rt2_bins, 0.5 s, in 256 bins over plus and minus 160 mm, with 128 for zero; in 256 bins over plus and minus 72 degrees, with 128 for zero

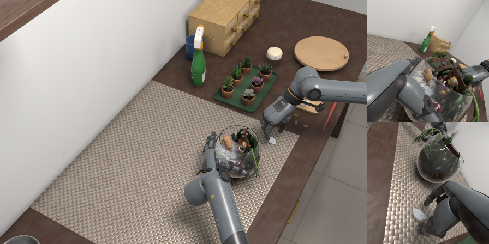R 546 -334 41, 6 -7 -100, 57 82 -2, 24, tips 17 18 124, 26 74 125, 6 44 75, -13 40 67. L 607 -135 82, -46 -78 -43, -86 51 0, 96, tips 23 35 110, 33 -143 96, 6 -153 101, -22 -144 97. Camera 252 740 1206, 36 -59 -72, -86 -50 -2

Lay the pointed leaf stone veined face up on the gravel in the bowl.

0 128 129 123 126 126 128 200 128 133 127 128 128 128 128 128 128 128 128 127 128 128 128 128 128 128 0 128 128 128 128 128 128 128 128 128 128 128 128
